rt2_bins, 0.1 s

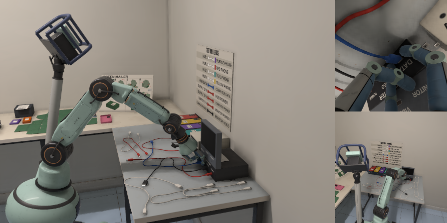R 626 -135 24, 51 2 -86, 86 10 51, 35, tips 0 29 102, 23 12 146, -20 11 146. Base. Camera 171 -1407 710, 22 93 -30, 97 -24 -2

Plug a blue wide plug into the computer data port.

0 125 128 128 130 129 126 187 128 128 128 128 128 128 126 130 129 128 128 128
